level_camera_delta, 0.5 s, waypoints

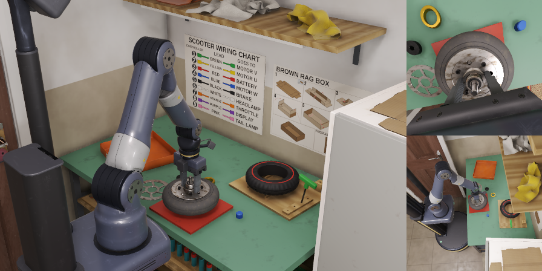R -53 963 1507, 1 100 0, 73 0 -68, 50. Base. Camera 1060, 0 45 89, 100 1 0

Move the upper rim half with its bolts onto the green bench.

R500488500500500501490 B500500500
